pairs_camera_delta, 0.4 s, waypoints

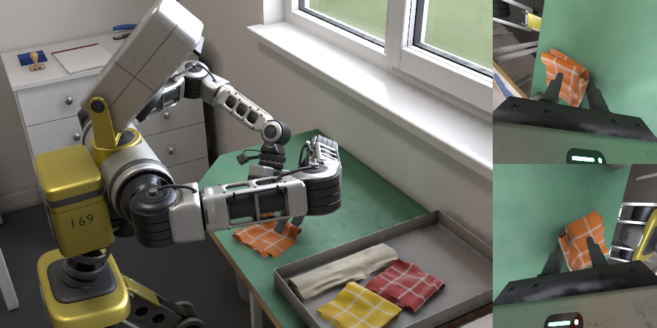R 97 155 1406, -39 90 19, -65 -12 -75, 44. L 43 128 1457, -15 99 -2, 65 12 75, 44. Base. Camera 875, -5 -86 -50

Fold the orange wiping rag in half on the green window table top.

R: position x=+0 y=-2 z=-2 rotation rx=+0.7 ry=+0.1 rz=-0.3 | L: position x=+1 y=-3 z=-1 rotation rx=+0.6 ry=+0.1 rz=-0.3
